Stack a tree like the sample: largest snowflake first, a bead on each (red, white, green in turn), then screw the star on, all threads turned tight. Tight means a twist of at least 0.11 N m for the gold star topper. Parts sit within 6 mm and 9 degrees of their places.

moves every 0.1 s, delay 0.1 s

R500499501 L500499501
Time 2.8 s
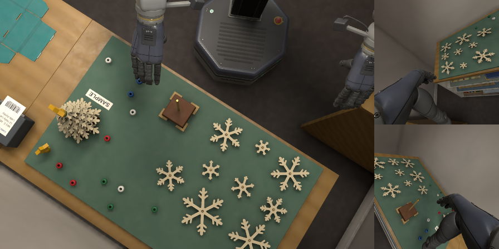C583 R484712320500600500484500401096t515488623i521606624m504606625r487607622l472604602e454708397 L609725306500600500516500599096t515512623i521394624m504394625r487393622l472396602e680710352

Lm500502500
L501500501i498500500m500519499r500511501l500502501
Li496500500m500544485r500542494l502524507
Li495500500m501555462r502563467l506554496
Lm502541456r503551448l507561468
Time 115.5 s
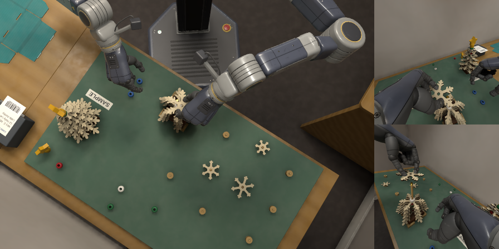C583 R468745315542591493493495400030t515516625i515578625m506544574r490540566l479539559e387721391 L500730293464591522555501583011t516470624i515433626m507456569r490459561l478460555e603709331

L499499502 B499498504
L500500501
hold
hold
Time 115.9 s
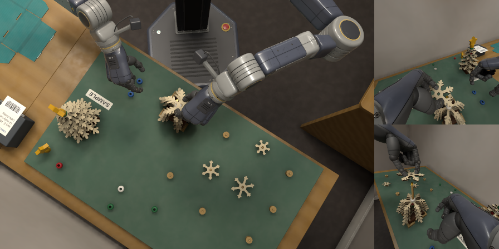C583 R468745315542591493494495400030t515516625i515578625m506544574r490540566l479539559e386721390 L500730293464591522555501584011t516470624i515433626m507456569r490459561l478460555e602709332

hold
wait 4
R499501494500502500500t500502500i500499500 L502499501
R497504486500504500500t500506500i500496500
R494508476500507500500
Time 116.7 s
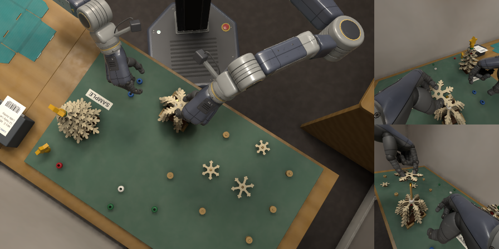C583 R467746313542591492492495400029t516517625i515577625m506544574r490540566l479539559e386721389 L500730293464591522555501584011t516470624i515433626m507456569r490459561l478460555e602709332

R491510467500510500500t500505500i500496500 L501500501
R490512460500512500500t499500500i499500500e504500471
R489513456499513501500t500504499i500496500m500500498r500500499l500500499e505500469
R488513455499514501500t500501500i500498500m499500500r500500501l500500501e508502467
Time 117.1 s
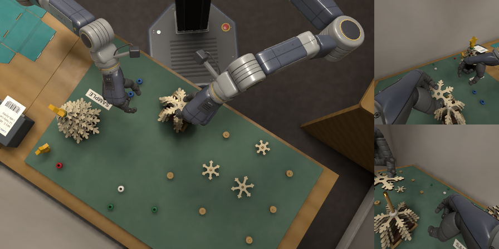C583 R463751297540591487477496403022t515521625i515574625m506544574r490540566l479539559e387722380 L500730293464591522555501584011t516470624i515433626m507456569r490459561l478460555e603709332

R488514454500514500500t500504500i500497500m500500499r499500500l500499500e510506467
R488514454500514500500t500499500i500501500m500500501r500500501l500500501e511506468 L501499501
R489514454499514500500i500499500e513505468
R489513454499514500500
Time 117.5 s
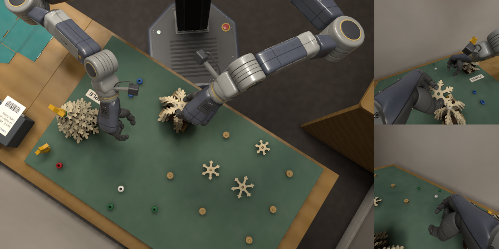C583 R457758276537591479457496410019t515524624i515572625m506543574r490540566l479539560e391724366 L500730293464591522555501584011t516470624i515433626m507456569r490459561l478460555e603709332

R488513454499514500500i500499500
R488514454499514501500e519506469
R489514454500514501500e521502468
R489513454500514500500e524502468
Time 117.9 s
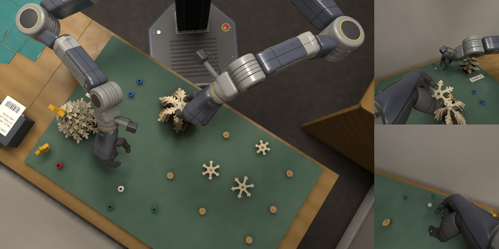C583 R451764255531591472440496420020t515522624i515571625m506543574r490540566l479539560e398727352 L500730293464591522555501584011t516470624i515433626m507456569r490459561l478460555e603709332

R489512455499514500500e526504470
R489512457499513500500e528501470
R490511460499512500500
R491509465499511500500
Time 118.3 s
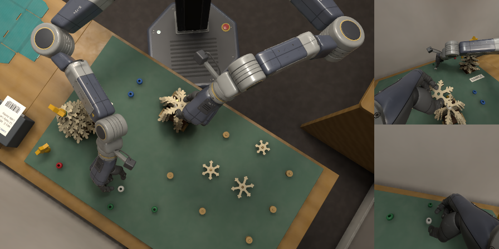C583 R445771235525591467425496434020t515522624i515571625m506543574r490540566l479539560e409727339 L500730293464591522555501584011t516470624i515433626m507456569r490459561l478460555e603709332

R493507471499509500500
R495505479499507500500
R497503485499505500500
R497502489500504500500
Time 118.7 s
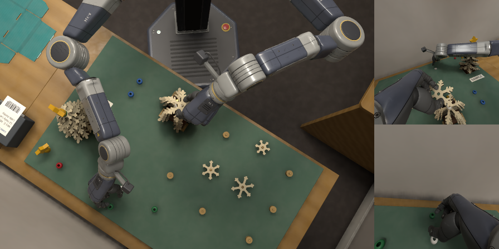C583 R442774223521591463418496443020t515522624i515571625m506543574r490540566l479539560e419728330 L500730293464591522555501584011t516470624i515433626m507456569r490459561l478460555e603709332

R498502492500503500500
R499501496
hold
hold
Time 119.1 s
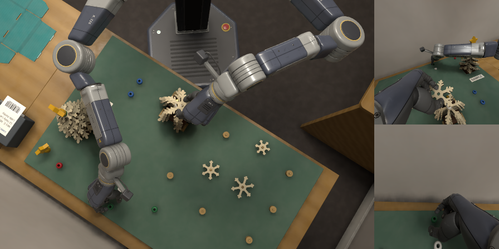C583 R441775219520591463416496446020t515522624i515571625m506543574r490540566l479539560e424728327 L500730293464591522555501584011t516470624i515433626m507456569r490459561l478460555e603709332

hold
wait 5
R498503499 L498500504
R494509497 L496501507
R493514496 L495503509
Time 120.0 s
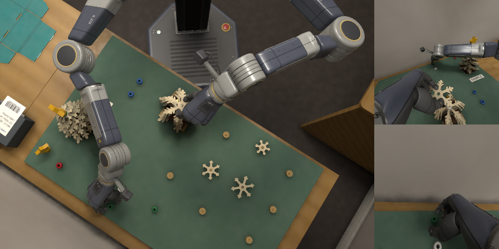C583 R441776219520591462416496446020t515522624i515571625m506543574r490540566l479539560e424728327 L500730293464591522555501584011t516470624i515433626m507456569r490459561l478460555e603709332

R493515496e507503497 L495504510
R496514498 L495504509
R499511500 L496504507
R500508501 L498505504
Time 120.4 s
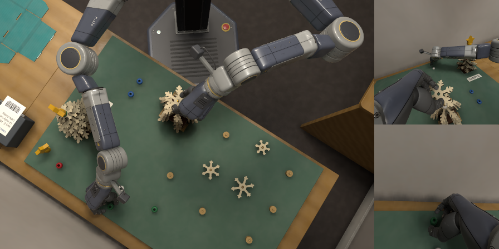C583 R438783217520591463416496446020t515522624i515571625m506543574r490540566l479539560e426730326 L497732296464591522555501584011t516470624i515433626m507456569r490459561l478460555e602709332

R500504502 L500506502
R501501502 L500505501
Rt499500500 L500503500
R500501501 L500502499
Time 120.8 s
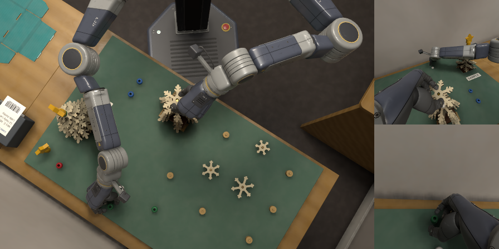C583 R438785217520591462416496446019t516523624i515571625m506543574r490540566l479539560e426732327 L497735297464591522555501584011t516470624i515433626m507456569r490459561l478460555e602711332

L500502499
L500503500
Rt498500501 L501503501
hold
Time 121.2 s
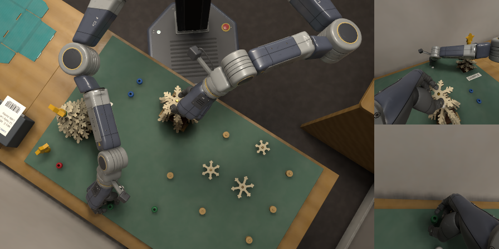C583 R438785217520590462416496446019t516523624i515571625m506543574r490540566l479539560e426732326 L497736297464591522555501584011t516470625i515433626m507456569r490459561l478460555e602711332

hold
L500500501
hold
Rt498505500i499497500 L500501501
R500501501t499506499i500496500 L500507501
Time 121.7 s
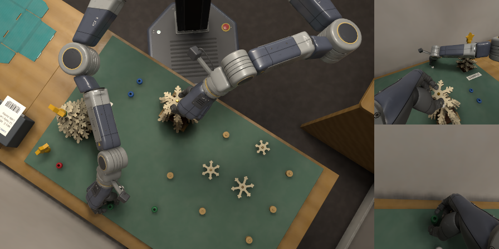C583 R438785217520590462416496446019t516523625i515571625m506543574r490540566l479539560e426732326 L497736297464591522555501584011t516470624i515433626m507456569r490459561l478460555e602712332

Rt499507499i500496500 L500515501e503506501
Rt499507499i500495500 L500526501e503512502
Rt499505500i500496500 L500532501e502518502
Ri500495500 L500530501e502516502
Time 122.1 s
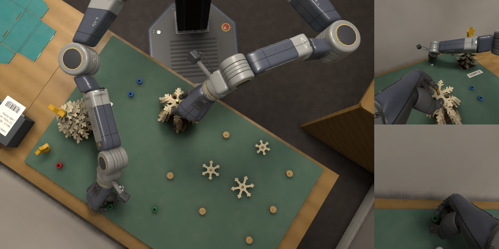C583 R438785217520591463416496446010t516529624i515566625m506543574r490540566l479539560e426732326 L497745297464591522555501584011t516470624i515433626m507456569r490459561l478460555e603715332

Rt499504500i500495500 L501524501
Rt499502499i500498499l500500499 L501516501
R500499501t499504499i500496499m500500498r500500497l500500498 L500509501
R500495501t499506499i501494499m500500497l500500497 L500505501t500496499i501504499m500500501r500500501l501500501
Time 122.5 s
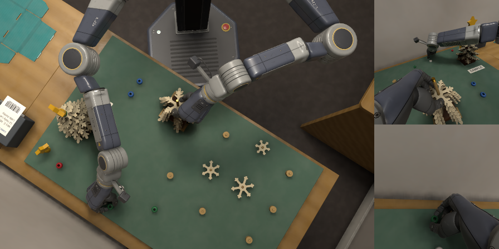C583 R438785217520591462416496446008t516531625i515564625m506544574r490540566l479539559e426732326 L497754297464591522555501584011t516470624i515433626m507456569r490459561l478460555e604721333

R500488502i501495499m500500497r500500497 L500501501t499502500i500500499m500501503r500500502l501501503
R503478507500499501500m500500497r500500497l501501498 Lt499505500i500498499m500501504r500502503l500501504
R507471513500497500500 L500499501t499505500i499497500r500501503l500501503
R515470524500493500500e477489512 Lt500505500m499500502
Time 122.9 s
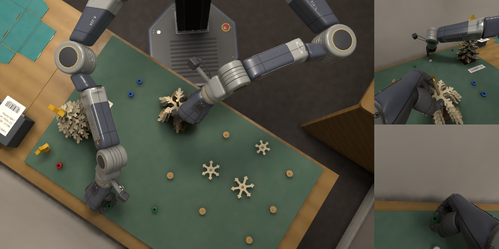C583 R439779219520591463417496445007t515531625i516564626m506544570r490540562l479540556e424730327 L497755297464591522555501584014t515473624i515432625m507457572r490460564l479461558e604721333

R521472534500490500500e472490517 L500498501t500504500m499499502r500500502
R524473540500489500500e473493519 L501493501r500499502
R525472541500488500500t501505498m500500498r500501499l500500499e477494518 L502487500t499503500
R525473541500488500500e480491516 L509482496
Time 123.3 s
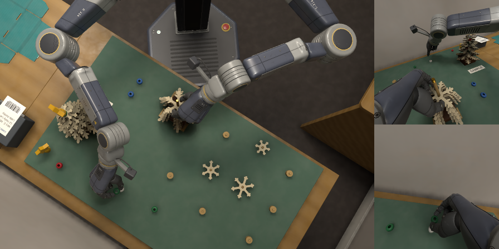C583 R448766233525590465425495434007t515531625i516564626m506544570r490540561l479540556e413726334 L496753297464591523555501584019t515477624i515430626m506456574r490460566l479461559e604721333

R525473541500488500500 L517480490t500499500i500501500
R526473541501488500500 L528483481500498500500
R526473541501488499500 L536489473500495500500t500503500i500496500
R526473540501488499500e490488511 L537501467499491500500e512503508
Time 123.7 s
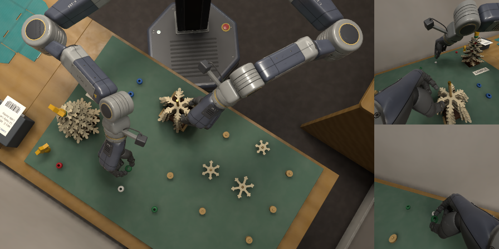C583 R459755251530591470438495422007t515531624i516564626m506544568r490541561l479540555e405722342 L505746290464591522553501585019t515477624i515430626m506456574r490460566l479461559e607718335

R526473540501488500500e491486509 L534513465499488501500e510506508
R526472541500487500500e493487507 L532520464499486501500e506508506
R526472541500487500500e495488506 L531521464499485500500e504508504
R525473541501488500500e497488503 L531521464499484500500e502509503
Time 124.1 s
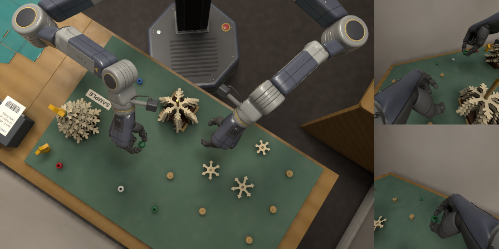C583 R470743269535590476453495412007t515531624i516564626m506544568r490541561l479540555e400717346 L520752273460591514536502593025t515481624i515426626m506456574r490460566l479461559e611721338

R525473540501488500500t502505499i500495499e499488501 L531521464499485500500e500507501
R525474539500488499500e500487501 L531521464499485500500
R524477538500489499500 L530521464499485500500
R521483534501490500500 L528520466499485500500
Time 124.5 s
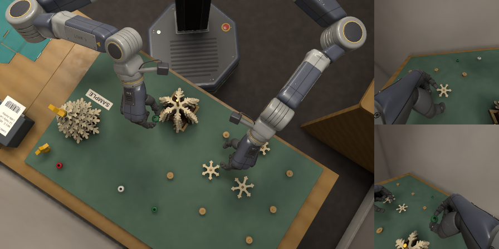C583 R481732286539590483469495405007t517531624i515564626m506544568r490541561l479540555e399711348 L533762256458591504514503599025t515481624i515426626m506456574r490460566l479461559e612724339

R520490530501491500500 L527518468499486500500
R516495525500493500500 L524516472499488500500
R512499520500495500500 L519513477499490499500e491501494
R508500514501496499500 L515510482499492499500
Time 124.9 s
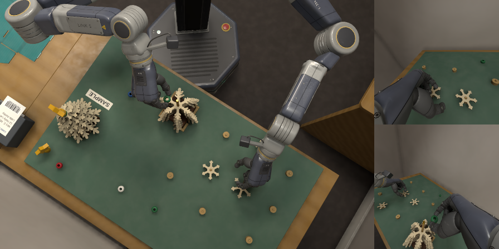C583 R489728298540591487481495402007t517531624i515564626m506544568r490541561l479540555e400709346 L544770242458590495494503600025t515481624i515426626m506456574r490460566l479461559e609728338

R505500509 L511507487499494500500
R503500504500499500500 L508505491499496500500
L506503494499497500500
Rt499505499
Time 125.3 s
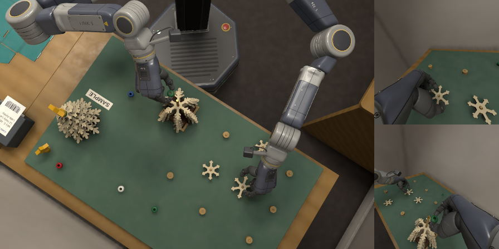C583 R491728301541591489483496401007t517531624i515564626m506544568r490541561l479540555e401709346 L549773236459591490487504599025t515481624i515426626m506456574r490460566l479461559e606728336

L500500500
hold
hold
hold
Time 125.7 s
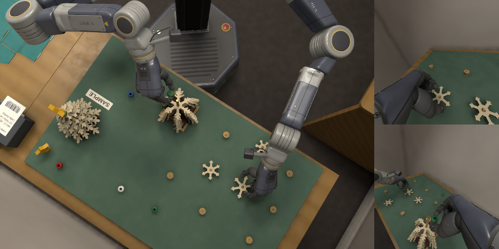C583 R491728301541591489484496401007t516531624i515564626m506544568r490541561l479540555e401709346 L549773235459590490486505599025t515481624i515426626m506456574r490460566l479461559e606728336

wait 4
R503500500 L500505499
R505501498 L500512497
R507502496 L501518496500499500500
R509503495 L501519497
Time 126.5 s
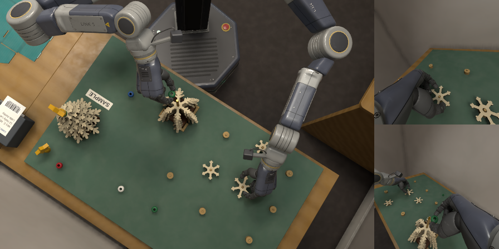C583 R492729300541591489483496401007t516531624i515564626m506544568r490541561l479540555e402708345 L549776234459590490486504599025t515481624i515426626m506456574r490460566l479461559e605730335

R508503496e504498494 L500517499
R505504498 L500514501
R502504499 L500509502
R501504500 L500505501
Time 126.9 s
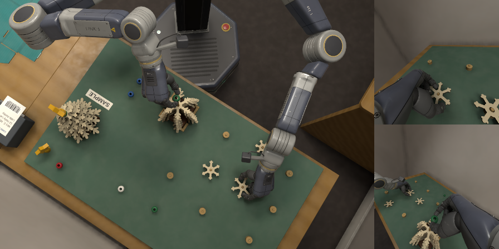C583 R495730298541591489484496401007t516531624i515564626m506544568r490541561l479540555e404708342 L549784233459590490485504599025t515481624i515426626m506456574r490460566l479461559e602734335

R501504500
R500503500
R500503499
hold
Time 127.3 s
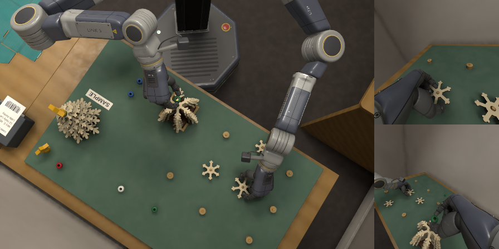C583 R495732298541591489484496401007t516531624i515564626m506544568r490541561l479540555e404709342 L549785233459590489485505599025t515481624i515426626m506456574r490460566l479461559e602734335

R500502501 Lt500499500
R500503502
hold
hold
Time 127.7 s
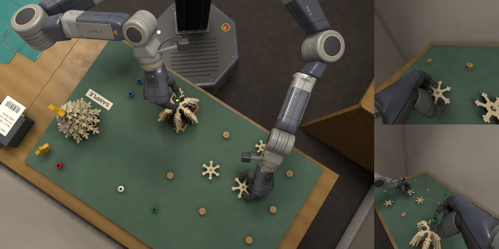C583 R495733297541591489484496401007t516531624i515564626m506544568r490541561l479540555e404710342 L549785233459590490485504599025t515481624i515426626m506456574r490460566l479461559e602734335

hold
R500507501 L500498501e500496499
R500515501 L500495501
R500524501 L500493501
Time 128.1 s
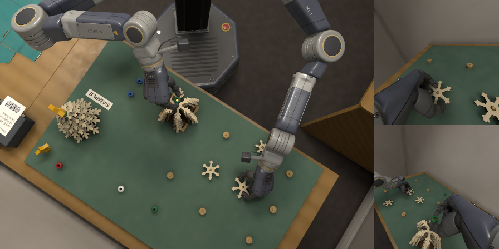C583 R495735297541591489484496401007t516532624i515564626m506544568r490541561l479540555e404711342 L549785233459591490485504599025t515481624i515426626m506456574r490460566l479461559e602734335

R500530501e496517504 Lt500496500i500506500
R500528501e496516504 L500497501t500495500i500507500
R500523502e498513503 Li500507499
R500515502 Lt500496500i500507499
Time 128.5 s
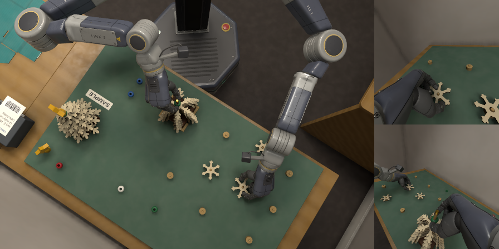C583 R495747297541591489484496401007t516532624i515564626m506544568r490541561l479540555e403717343 L549783233459591489485505599020t515477624i515430626m506456574r490460566l479461559e603733335

R500508501t500504499i501496499 Lt500496500i500506500
R500504501t500501500i500499500 L500501502t500496500
R500501501t500499500i500501500 Lt500495500i500499500
Rt500498500i500502500 L500501502t500495500i500499499
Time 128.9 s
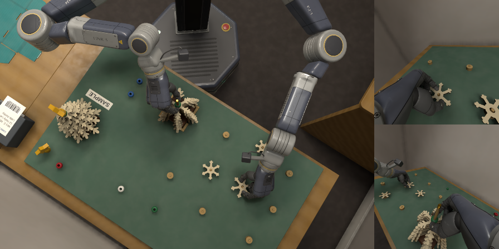C583 R495752297541591489484496401008t516531625i515564626m506544568r490541561l479540555e402720344 L549783233459590489485505599014t515474625i515434626m506456574r490460566l479461559e602733335

R500498501t500497500i500503500 Lt499494500
R500493501t500496500i500504500 L500501501t500494500
R499487501t500493500i500506500m500500502r500500502l500500502 L500500501t499498499i500502499
R492482502i500504500m500499504 L500496501t500494498i501506499m500500498r500500498l500500499
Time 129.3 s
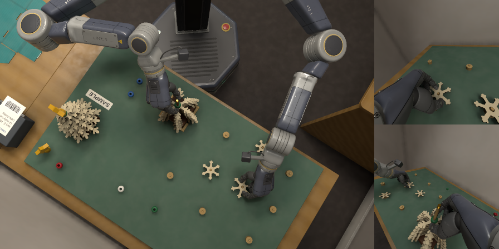C583 R495751298541591489483496401012t516528625i515567626m506544568r490541561l479540555e402720344 L549783233459590489485505599012t515470625i515432625m506456575r490460566l479461559e602733335

R482480502 L500490501m500500497r500500497l500500498
R470479500m500499503r500500502l500500502e481494527 L498479504500501500500m500500497l500500497
R460478495m500500502e477496536 L494471509500503500500i500506499m500500497r500500497
R459481483r499500502e482500531 L486467518500506500500
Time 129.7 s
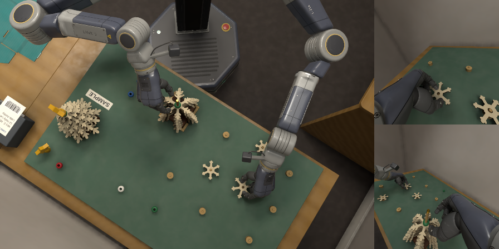C583 R488742297541591489483496401019t515523625i515571626m506543572r491541563l479540557e397717351 L549779233459591490485504599011t515470624i515432626m506456572r490460564l479461557e603731335

R462485471500500501500m500501502r499500502l500499501 L478468526500510500500m500500497r500499498l500499499
R464488465 L476469529500511500500e510487504
R466489463500500502500r500499501 L475469530500512500500e508485503
R466489463 L474468532500512500500
